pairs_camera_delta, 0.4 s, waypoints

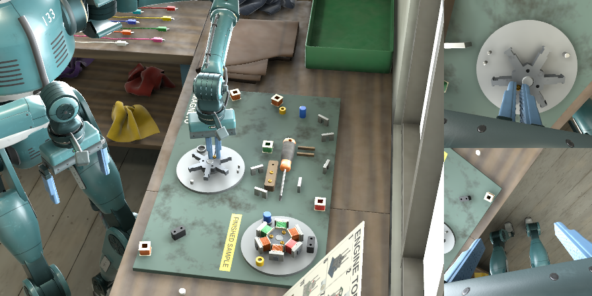R -289 70 1505, 5 74 67, -76 47 -46, 110. L -19 13 1845, 5 74 67, -100 9 -3, 8. Base. Camera 1301, -5 -74 -67

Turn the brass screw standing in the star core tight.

R: position x=+0 y=+0 z=+0 | L: position x=+0 y=+1 z=-1 rotation rx=+2.4 ry=+41.2 rz=+37.4 grip=-8 | base forward=+0 left=+0 turn_left=+0.0
